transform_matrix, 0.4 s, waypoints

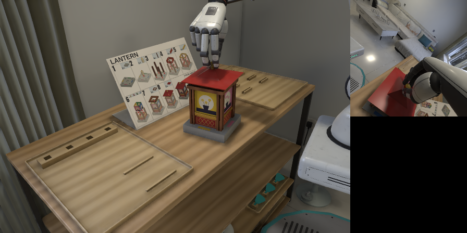R 533 33 268, -1 4 -100, -11 99 4, 10, tips 21 51 176, 34 80 178, 8 85 178, -14 61 80, -31 59 72. Base. Camera 102 884 585, 51 -71 -49, -83 -56 -6
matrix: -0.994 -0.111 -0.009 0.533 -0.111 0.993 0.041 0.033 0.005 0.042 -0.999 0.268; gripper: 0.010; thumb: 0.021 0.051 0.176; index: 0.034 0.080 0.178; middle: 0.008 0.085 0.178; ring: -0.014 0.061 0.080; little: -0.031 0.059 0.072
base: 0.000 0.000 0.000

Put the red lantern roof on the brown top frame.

matrix: -0.993 -0.120 -0.015 0.533 -0.120 0.992 0.048 0.033 0.009 0.050 -0.999 0.260; gripper: 0.000; thumb: 0.024 0.076 0.167; index: 0.032 0.069 0.174; middle: 0.008 0.072 0.172; ring: -0.014 0.061 0.079; little: -0.030 0.059 0.072
